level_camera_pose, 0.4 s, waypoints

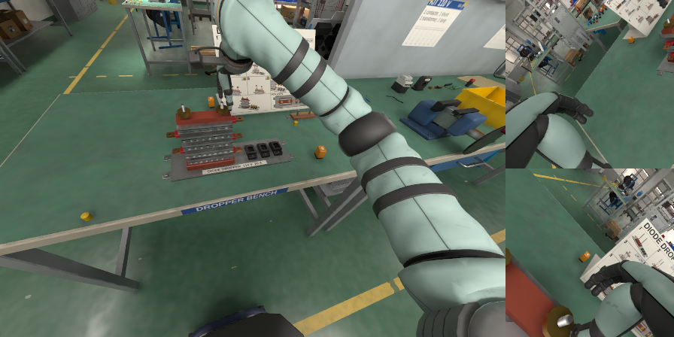R -48 221 412, 0 100 1, -29 -1 96, 48, tips 10 14 104, 20 74 105, 5 75 105. L -448 76 108, 0 100 0, 9 0 -100, 72, tips 12 3 105, 21 -82 105, 5 -82 105. Base. Camera 397, 7 76 65, 100 -9 0
R488555353500600501471499596048t500500500i500500500m500500500 L388519277500600500509500400072t500500500i500500500m500500500 B500500500

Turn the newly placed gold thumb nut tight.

R483555350500600500471500596062t500485500i500501500 Li500499500
